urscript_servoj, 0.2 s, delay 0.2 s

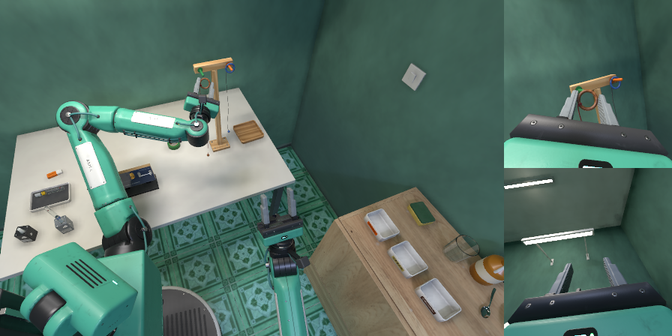R joints 77 8 -67 98 -108 -35 15, 502 170 454, -3 54 84, 99 10 -3, 60. L joints 30 125 -18 125 23 -96 -109, 384 675 444, 25 95 19, 91 -16 -38, 39. Torso joints 403. Camera 338 -149 1025, 17 58 -79, 97 -23 4
servoj([1.3474, 0.1332, -1.1676, 1.7109, -1.8827, -0.6187, 0.2660]) # right
rq_move(116) # right
servoj([0.5227, 2.1776, -0.3178, 2.1897, 0.3987, -1.6688, -1.9003]) # left
rq_move(165) # left
set_torso([0.403])

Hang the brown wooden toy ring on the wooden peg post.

servoj([0.5804, 2.1851, -0.4115, 2.1091, 0.3664, -1.5470, -1.9092]) # left
rq_move(255) # left
